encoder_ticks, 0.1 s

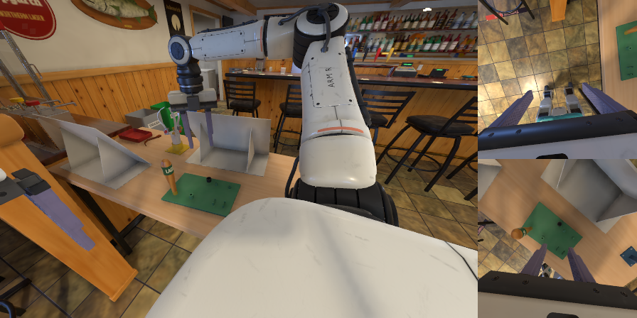R joints -17 128 13 89 126 -86 60, 417 -464 1133, -3 0 -100, -79 -61 2, 54. L joints 118 8 -88 90 118 -96 84, 372 -32 1156, 0 0 -100, 0 -100 0, 128. Torso joints 407. Base. Head -66 34. Camera 106 -81 1394, 34 -75 -57, -91 -41 0
1857,3501,2195,3059,3484,1073,2727,54,3388,2134,1050,3072,3385,960,3008,128,407,0,0,2048,1298,2440

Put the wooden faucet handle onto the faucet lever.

1732,3560,2287,2981,3519,1095,2681,54,3387,2135,1050,3071,3386,961,3008,128,407,0,0,2048,1299,2440
